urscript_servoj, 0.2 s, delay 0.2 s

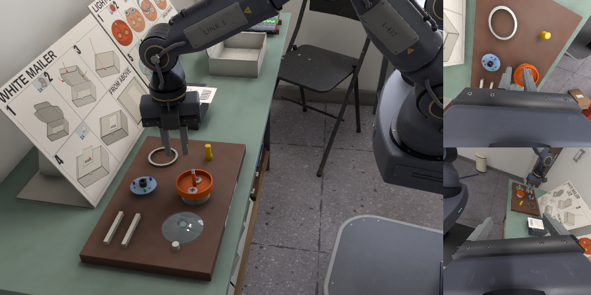R joints 6 18 3 98 45 74 43, 447 -88 317, 0 90 -43, 89 20 40, 110. L joints 10 38 -13 73 -12 63 101, 537 397 117, 0 0 -100, -90 -43 0, 23. Torso joints 496. Base. Camera 149 1024 670, 33 -72 -61, -92 -38 -5
servoj([0.1112, 0.3124, 0.0576, 1.7020, 0.7926, 1.2915, 0.7541]) # right
rq_move(0) # right
servoj([0.1762, 0.6678, -0.2214, 1.2762, -0.2146, 1.0980, 1.7632]) # left
rq_move(201) # left
set_torso([0.496])
set_base([0.000, 0.000, 0.0000])

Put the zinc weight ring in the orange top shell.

servoj([0.1113, 0.3109, 0.0577, 1.7037, 0.7928, 1.2918, 0.7535]) # right
servoj([0.0782, 0.8771, -0.2751, 1.0733, -0.1453, 1.1234, 2.1161]) # left
set_base([0.000, 0.000, 0.0001])
